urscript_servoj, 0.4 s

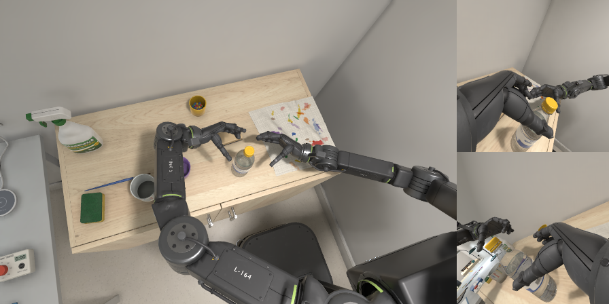R joints 30 21 -66 87 -143 -1 -96, 482 125 151, -8 99 -12, 100 8 0, 81, tips 13 -10 103, 18 89 104, 3 90 105, -11 90 102, -24 88 86. L joints 68 51 -88 60 -21 78 147, 507 229 219, -62 -67 -42, -73 68 0, 75, tips 13 11 103, 16 -89 104, 3 -66 102, -10 -71 103, -23 -80 89. Torso joints 807. Camera 272 404 956, 28 -19 -94, -30 -95 10
servoj([0.5274, 0.3581, -1.1547, 1.5261, -2.4873, -0.0152, -1.6677]) # right
rq_move(0) # right
set_thumb([0.013, -0.010, 0.103]) # right
set_index([0.018, 0.089, 0.104]) # right
set_middle([0.003, 0.090, 0.105]) # right
set_ring([-0.011, 0.090, 0.102]) # right
set_little([-0.024, 0.088, 0.086]) # right
servoj([1.1858, 0.8868, -1.5376, 1.0395, -0.3727, 1.3550, 2.5700]) # left
rq_move(16) # left
set_thumb([0.013, 0.011, 0.103]) # left
set_index([0.016, -0.089, 0.104]) # left
set_middle([0.003, -0.066, 0.102]) # left
set_ring([-0.010, -0.071, 0.103]) # left
set_little([-0.023, -0.080, 0.089]) # left
set_torso([0.807])

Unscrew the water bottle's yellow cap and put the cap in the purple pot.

rq_move(62) # left
set_thumb([0.013, 0.010, 0.103]) # left
set_index([0.013, -0.089, 0.104]) # left
set_middle([0.005, -0.036, 0.066]) # left
set_ring([-0.008, -0.033, 0.058]) # left
set_little([-0.018, -0.033, 0.053]) # left
